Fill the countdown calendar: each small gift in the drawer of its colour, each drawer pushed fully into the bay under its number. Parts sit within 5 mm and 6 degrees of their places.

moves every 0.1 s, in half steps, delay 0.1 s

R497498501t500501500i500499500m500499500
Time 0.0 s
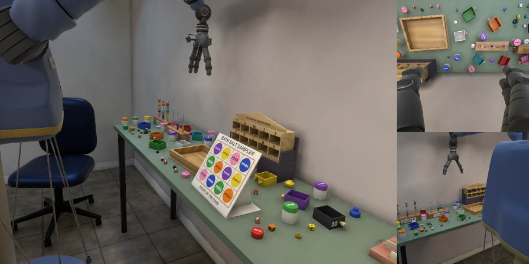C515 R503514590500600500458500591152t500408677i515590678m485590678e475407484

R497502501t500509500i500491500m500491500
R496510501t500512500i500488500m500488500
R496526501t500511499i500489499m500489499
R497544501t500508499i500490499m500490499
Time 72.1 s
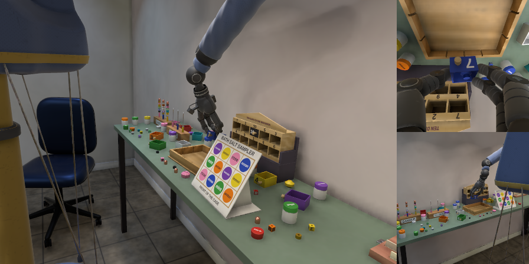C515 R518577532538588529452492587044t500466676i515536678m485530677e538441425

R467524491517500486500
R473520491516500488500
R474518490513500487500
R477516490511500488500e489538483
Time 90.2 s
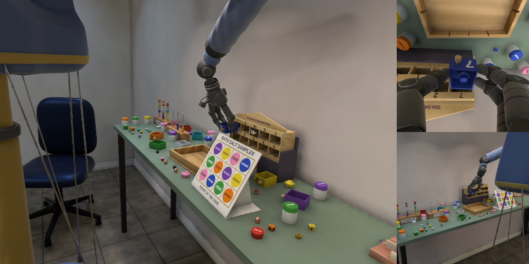C515 R532568537538589526451495587048t500464676i515535678m485534678e536443421

hold
hold
hold
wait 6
R497494500497500502500
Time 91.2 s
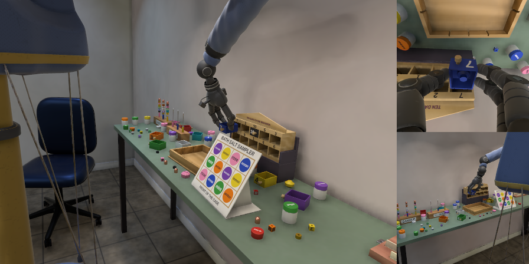C515 R532568537538589526451495587048t500464676i515535678m485534678e536443421

R498492501494500505500
R498492504489500506500
R498492504489500506500
R498492501
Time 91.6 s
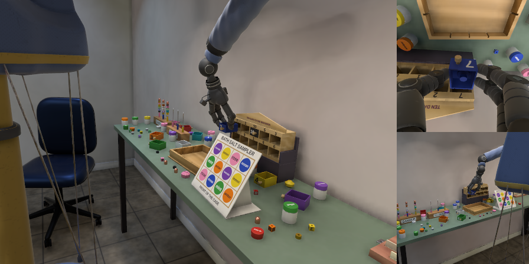C515 R532567538534592521451498587048t500464676i515535678m485534678e538443425

hold
hold
R497496500
hold
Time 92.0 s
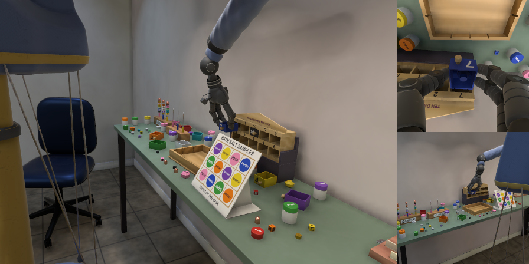C515 R532567537534592520451499587048t500464676i515535678m485534678e538443426

R500496503
R502496503498500501500
R505496503i500489497m500489498
R505496503
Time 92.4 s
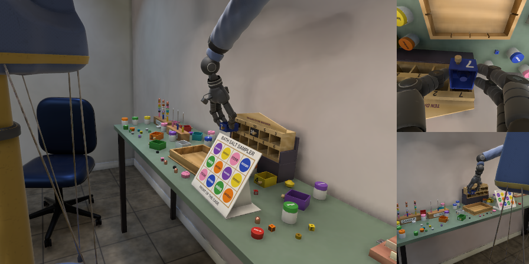C515 R534567538533592520451499587048t500464676i515535678m485534678e538443426

R505496503
R505496503
R507496505
R507496505
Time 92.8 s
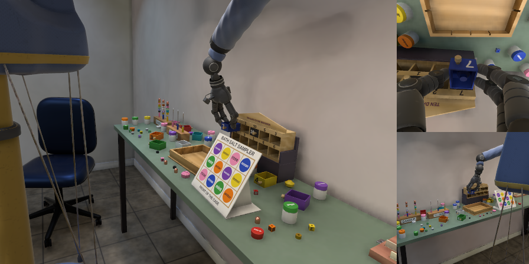C515 R535567539533592520451499587048t500464676i515535678m485534678e538443427

R507496505
R507496505
R507496505
R505496503
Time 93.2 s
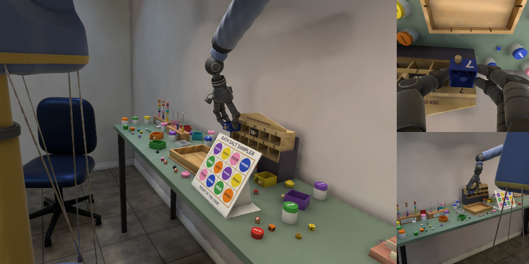C515 R538567540533592520451499587048t500464676i515535678m485534678e538443427

hold
R498498501
hold
R497496500
Rt500511497i500492498m500492498
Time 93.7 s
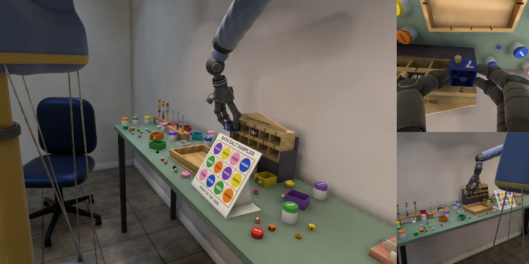C515 R538567540533592520451499587049t500463676i515535678m485535678e538443427

Rt500504499i500497499m500497499
Rt500499500i500501500m500501500
Rt500498500i500502500m500502500
Rt500497500i500503500m500503500
Rt500497500i500503500m500503500
Rm500503500
hold
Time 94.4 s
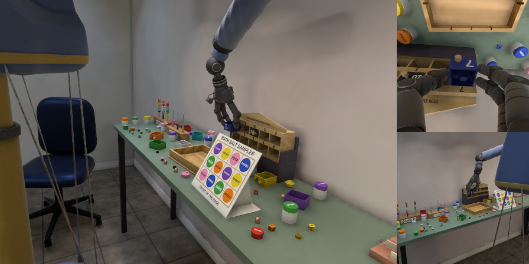C515 R538567540533592520451499587056t500460676i515538678m485538678e538443427

R494496499t500499500
R485494494
R470492485
R450492473498500504500
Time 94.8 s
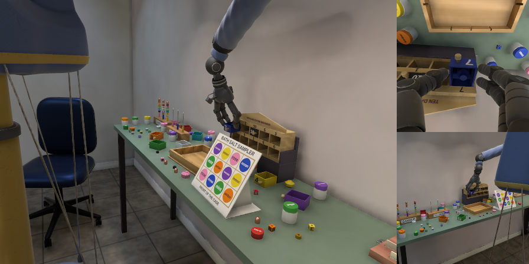C515 R536566540533592520451499587058t500459676i515539678m485540678e538443426

R436496464495500507500i500501500e499494486
R441500465495500507500e497494492
R461504470495500507500
R489510460493500508500
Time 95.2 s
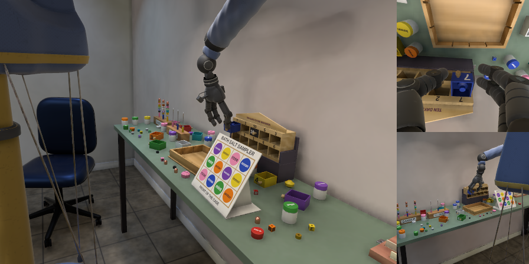C515 R525566532529594517451499587058t500459676i515540678m485540678e538442425

R510514448492500509500
R523514451495500509500
R527510463495500507500
R527504486
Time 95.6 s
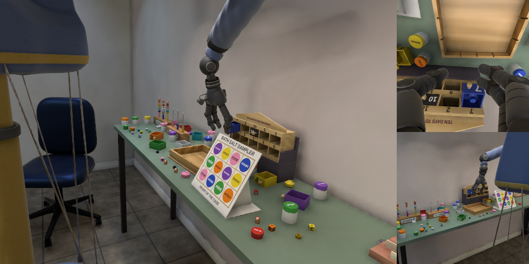C515 R529570522523596513451500587058t500459676i515540678m485540678e535441417

R526500507
R527498517
R525496516
R531496516502502499500
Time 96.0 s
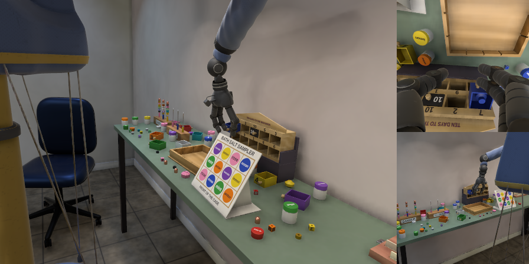C515 R533570524522597512451501587058t500459676i515540678m485540678e535441418

R531498516
R531500516
R529500518
R524498517
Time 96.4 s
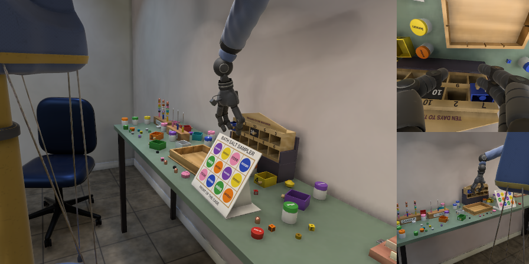C515 R541570528522597513451500587058t500459676i515540678m485540678e536441419

R518496513
hold
R504494502
hold
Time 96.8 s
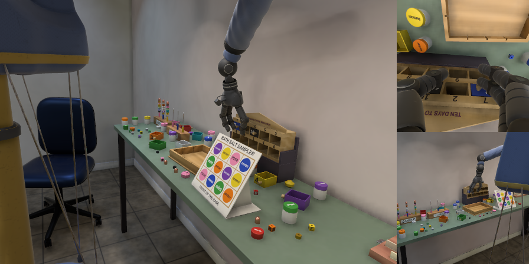C515 R543570529523597513451500587059t500459676i515540678m485541678e536441421

hold
R492498496t500504500i500497500m500496500
R481498489t500512500i500489500m500488500
R471498482t500512500i500489500m500488500
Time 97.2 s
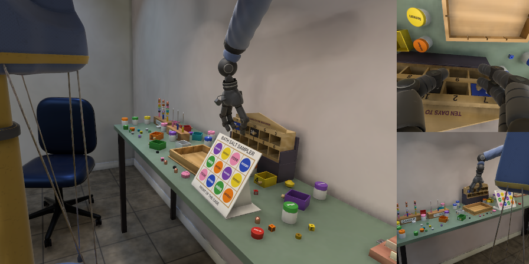C515 R542570529523597513451500587055t500461676i515538678m485539678e536442420

R465496482t500512500i500489500m500488500
R469496497t500510500i500489500m500488500e501496502
R478496517500502500500t500505500i500491500m500495500
R479496545498504501500t500504500i500496500m500495500
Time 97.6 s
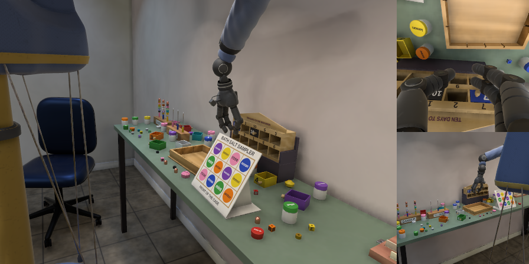C515 R537570527523596513451500587025t500476676i515524678m485524678e537441421

R474496570497508502500i500501500m500498500
R464496596498516504500t500508498i500496499m500494498
R457494613498522504500t500503499i500498500m500498499e526520638
R452494620497528505500t500507497i500493498m500494498
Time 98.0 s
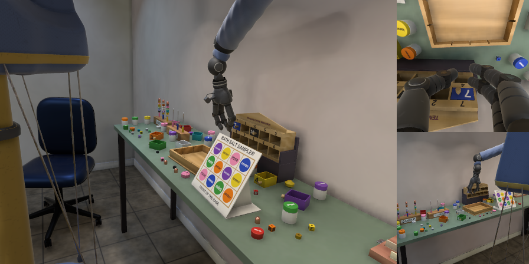C515 R531570543522597510459500591015t500482676i515520677m485519677e542445444

R452494623497534505500t500497501i500500501m500501501
R452494623498536507500
R453494624499536508500e492518647
R454494621499536508500t500498501e487502644
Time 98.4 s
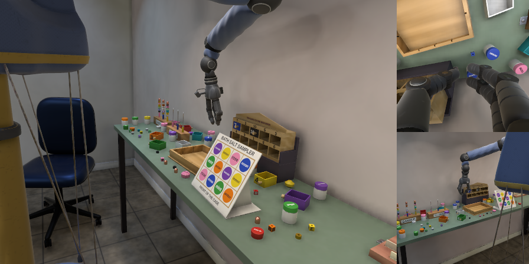C515 R520570573517598503486500599016t500480676i515519678m485519678e542450477

R454494621499536508500e482468650
R454494621501534507500e474438656
R455496623501534507500e465456646
R455498623501536507500e461496618
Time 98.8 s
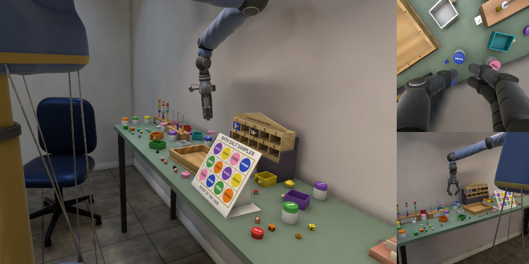C515 R511570600512599498512501599017t500479677i515519678m485519678e537441510

R454502619503536508500e457520606
R454508619503534508500
R455512617503534508500
R460520606505532506500
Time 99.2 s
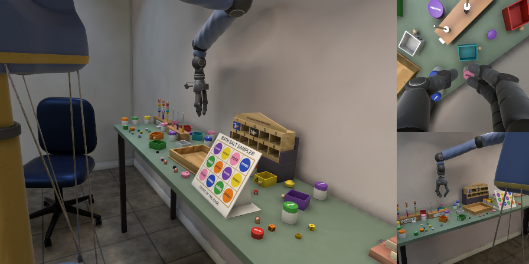C515 R502572625505600496538502593018t500479677i515519678m485519678e526446533

R464524593507526505500
R473534565505520503500
R482538542504514502500e469532538
R491552517503510500500e478536520
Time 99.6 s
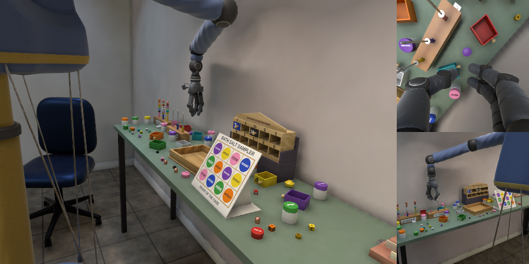C515 R496580641501600498552501585018t500479677i515519678m485519678e518453545

R497564505503510500500e484544505
R499576498503508500500e484552502
R499576498503504500500e481560502
R496558498503502500500e484552500
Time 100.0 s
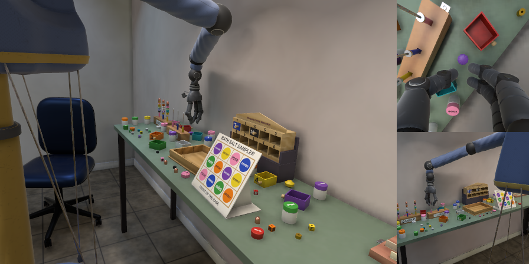C515 R496593642500600499557501582018t500479677i515519678m485519678e514463546

R496536498
R497514500
hold
hold
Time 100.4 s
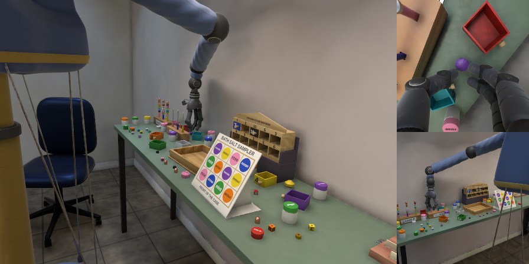C515 R496600642500600500557500582018t500479677i515519678m485519678e513467546

hold
hold
R496500501
R491502502
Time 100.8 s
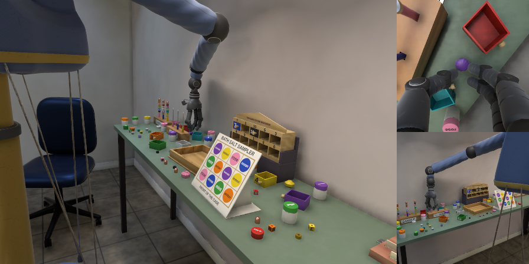C515 R495601642500600500557500582018t500479677i515519678m485519678e513467546

R491504502
R493504501
R496506501
R497506500
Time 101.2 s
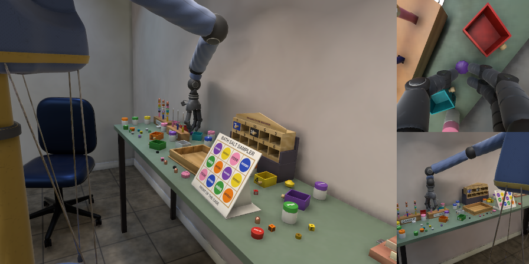C515 R495602642500600500557500582018t500479677i515519678m485519678e512468546

R497506500
R499506498
R499506498
R497506500
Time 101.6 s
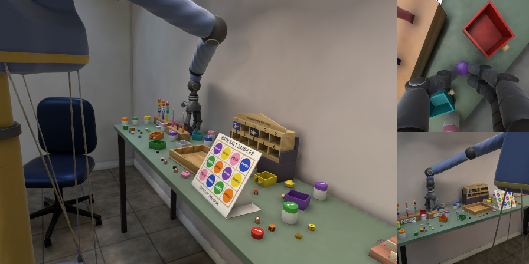C515 R495604642500600500557500582017t500479677i515519678m485519678e511469547

R497508500
R497510500
R497496500
hold
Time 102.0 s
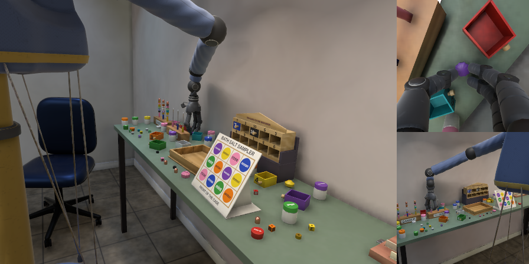C515 R495604642500600500557500582018t500479676i515520678m485519678e511470547

hold
hold
hold
hold
Rt500515495i500488496m500507500
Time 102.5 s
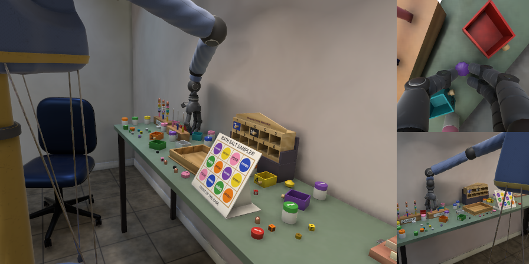C515 R495604642500600500557500582018t500479677i515520678m485519678e511470547

Rt500516494m500512503
Rt500512496i500490497m500512503
Rt500506498i499491497m500512503
Rt500505498i499491497m500513502
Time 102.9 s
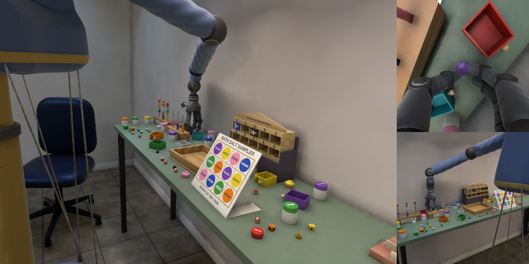C515 R495604642500600500557500582017t500486675i515518678m485535681e511470547

Ri499491496m500513501
Ri499491496m500513501
Rt500504498i499491496m500513500
hold
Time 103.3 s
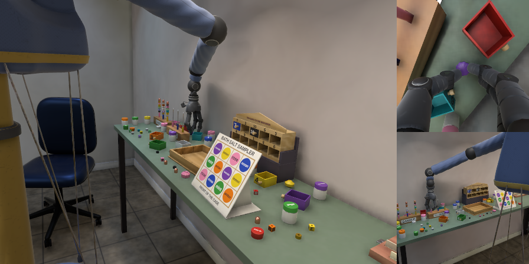C515 R495604642500600500557500582026t500486674i515518677m485551682e511470547

hold
hold
R496490495
R497480492500498500500
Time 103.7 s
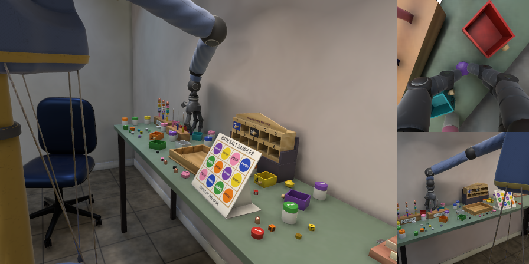C515 R494603642500600500557500582027t500486674i515517677m485554682e512469546

R502460486501494502500
R503442478501490504500m500513499
R505440471499488506500
R509448467498488504500m500513498
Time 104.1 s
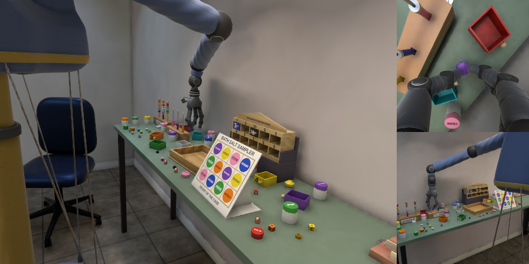C515 R496593637497600501551501586033t500486674i515517677m485564681e518464540

R515460458500490503500m500513498e529472466
R515472442498490501500m500511498
R518480417498490501500m500509499
R521482399500488500500
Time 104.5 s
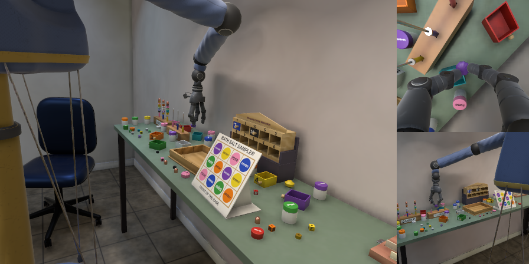C515 R500587623497600500544501590039t500486674i515517677m485577680e526459529

R528486381499486498500
R530486374499484498500e546480397
R531488373499484498500e542478392
R533488374499484498500e537480389
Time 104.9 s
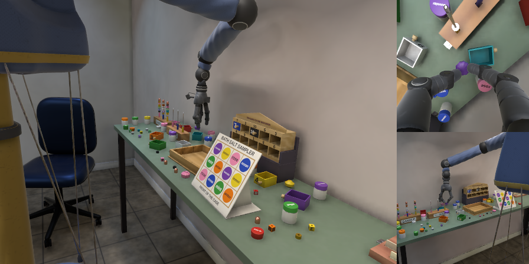C515 R507585596498600500533500594040t500486674i515517677m485579679e536454505

R531492373499484498500e531482385
R533490371499484498500
R533492371499486498500
R531492373500486497500
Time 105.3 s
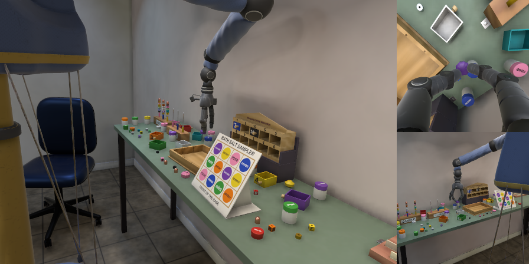C515 R514583569500600501523499597040t500486674i515517677m485579679e542450479

R531494373500486497500e507482377
R534494373500488497500e501478376
R537496373499488498500e496478376
R538498375499488498500e489484373
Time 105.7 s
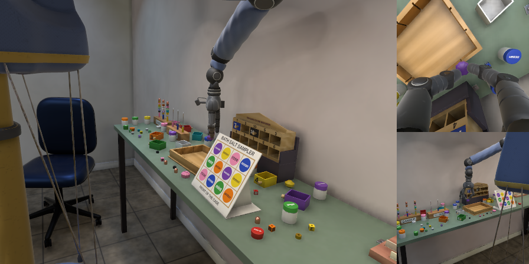C515 R521583545502600501514498599040t500486674i515517677m485579679e543446452

R541496375499486498500e483478370
R543498374499486498500e476482373
R548498377500490500500e470480376
R552500379500494500500e466478384
